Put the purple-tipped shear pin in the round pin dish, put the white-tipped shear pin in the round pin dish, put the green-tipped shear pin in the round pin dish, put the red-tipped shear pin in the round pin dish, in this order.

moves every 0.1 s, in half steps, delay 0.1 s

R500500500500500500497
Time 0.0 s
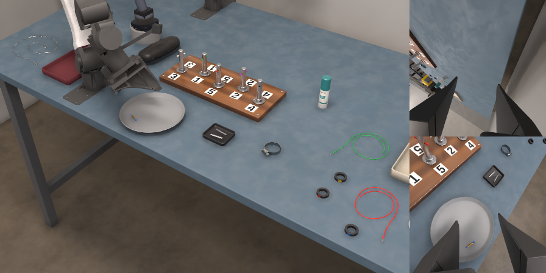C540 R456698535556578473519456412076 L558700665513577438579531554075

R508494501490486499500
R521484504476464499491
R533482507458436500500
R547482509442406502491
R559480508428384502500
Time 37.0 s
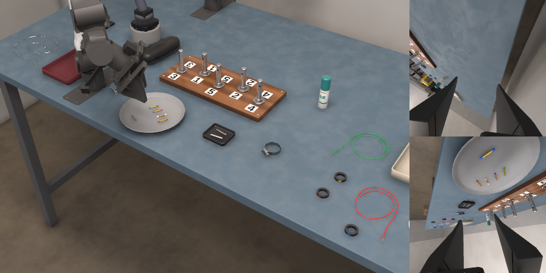C540 R449698524574567503489507599060 L558700665513577438579531554075

hold
hold
hold
hold
hold
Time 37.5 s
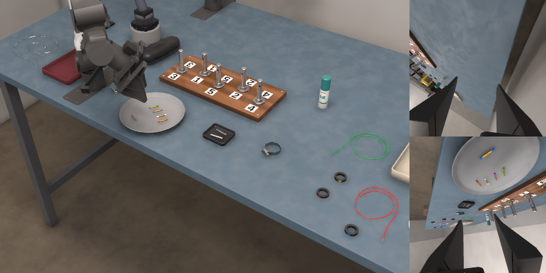C540 R449698524574567504489506599060 L558700665513577438579531554075

done
